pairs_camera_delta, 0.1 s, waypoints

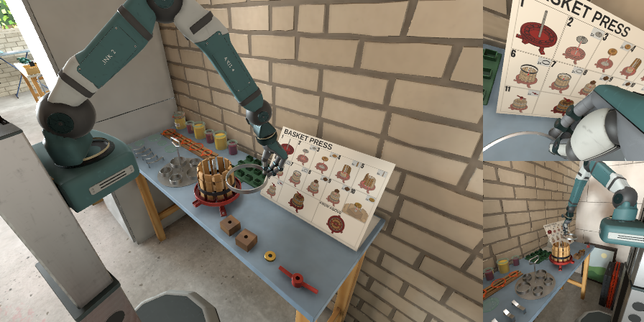R 91 37 874, -31 81 50, 94 17 30, 0, tips 14 39 124, 24 52 125, 7 53 125. Base. Camera 1535, -7 -83 -55

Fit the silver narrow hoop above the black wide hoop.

position x=-77 y=-69 z=+45 rotation rx=+0.1 ry=-8.3 rz=-6.2 thumb thumb_x=+2 thumb_y=+15 thumb_z=-5 index index_x=-2 index_y=-6 index_z=-2 middle middle_x=-1 middle_y=-6 middle_z=-3 | base forward=+0 left=+0 turn_left=+0.0
